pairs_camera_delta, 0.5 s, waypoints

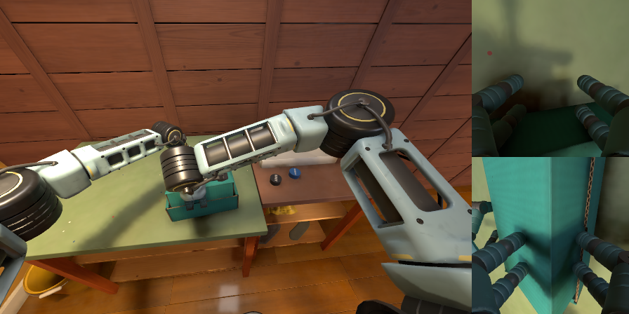R -123 102 490, -11 36 93, 20 92 -34, 50, tips 19 -32 131, 19 34 131, -19 33 130, -19 -32 130. L -162 46 652, 19 52 83, 96 -29 -4, 54, tips 19 35 131, 19 -35 131, -19 -35 131, -19 36 132. Base. Head -13 40. Camera 510, 0 -76 -65

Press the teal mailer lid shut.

R: position x=+0 y=+8 z=+2 rotation rx=-14.5 ry=+2.0 rz=-2.4 grip=+1 index index_x=+0 index_y=+1 index_z=+0 middle middle_x=+0 middle_y=+0 middle_z=+0 ring ring_x=+0 ring_y=+0 ring_z=+0 | L: position x=+0 y=+1 z=+0 rotation rx=+0.3 ry=+0.0 rz=+0.0 grip=+1 thumb thumb_x=+0 thumb_y=+0 thumb_z=+0 index index_x=+0 index_y=+0 index_z=+0 middle middle_x=+0 middle_y=+1 middle_z=+0 ring ring_x=+0 ring_y=+0 ring_z=+0 | base forward=+0 left=+0 turn_left=+0.0
